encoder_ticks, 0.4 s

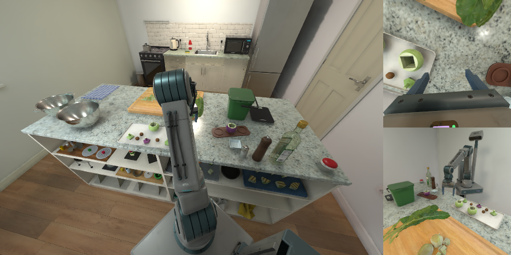R joints 26 30 -21 94 13 56 -24, 465 -355 103, 3 -2 -100, -46 -89 1, 90. Torso joints 530. Base. Head -45 42. Camera -17 91 638, 53 -52 -67, -70 -71 0
2339,2392,1803,3121,2198,2681,1777,90,530,0,0,2048,1541,2524

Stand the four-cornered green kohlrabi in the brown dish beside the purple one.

2234,2430,1820,3072,2190,2715,1912,90,530,0,0,2048,1541,2524
